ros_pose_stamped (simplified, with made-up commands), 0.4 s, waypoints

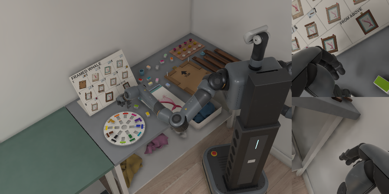R 291 -172 730, 1 1 -100, 92 -39 1, 96, tips 17 -13 122, 29 106 123, 6 107 125, -18 107 121. L 249 737 860, -1 0 -100, -74 -68 1, 31, tips 17 -23 123, 26 -71 124, 6 -70 125, -13 -40 67. Base. Camera -1047 619 2252, 69 -1 -72, -12 -99 -10
right_pose: {position: {x: 0.2912, y: -0.1716, z: 0.7296}, orientation: {x: 0.834, y: 0.551, z: 0.006, w: 0.001}}
right_gripper: {position: 0.0960}
right_thumb: {thumb_x: 0.0169, thumb_y: -0.0127, thumb_z: 0.1219}
right_index: {index_x: 0.0291, index_y: 0.1060, index_z: 0.1235}
right_middle: {middle_x: 0.0056, middle_y: 0.1070, middle_z: 0.1246}
right_ring: {ring_x: -0.0180, ring_y: 0.1068, ring_z: 0.1211}
left_pose: {position: {x: 0.2488, y: 0.7373, z: 0.8595}, orientation: {x: 0.916, y: -0.402, z: -0.004, w: 0.002}}
left_gripper: {position: 0.0308}
left_thumb: {thumb_x: 0.0169, thumb_y: -0.0230, thumb_z: 0.1232}
left_index: {index_x: 0.0257, index_y: -0.0707, index_z: 0.1242}
left_middle: {middle_x: 0.0056, middle_y: -0.0699, middle_z: 0.1249}
left_ring: {ring_x: -0.0131, ring_y: -0.0401, ring_z: 0.0669}
base: {forward: 0.0000, left: 0.0000, turn_left: 0.000}

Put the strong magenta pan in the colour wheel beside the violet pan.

right_pose: {position: {x: 0.2913, y: -0.1714, z: 0.7295}, orientation: {x: 0.834, y: 0.551, z: 0.006, w: 0.000}}
right_thumb: {thumb_x: 0.0168, thumb_y: -0.0127, thumb_z: 0.1219}
left_pose: {position: {x: 0.3626, y: 0.6346, z: 0.8613}, orientation: {x: 0.879, y: -0.477, z: -0.002, w: 0.002}}
left_gripper: {position: 0.0312}
left_thumb: {thumb_x: 0.0170, thumb_y: -0.0233, thumb_z: 0.1231}
left_index: {index_x: 0.0258, index_y: -0.0706, index_z: 0.1243}
left_middle: {middle_x: 0.0056, middle_y: -0.0700, middle_z: 0.1251}
left_ring: {ring_x: -0.0131, ring_y: -0.0401, ring_z: 0.0671}
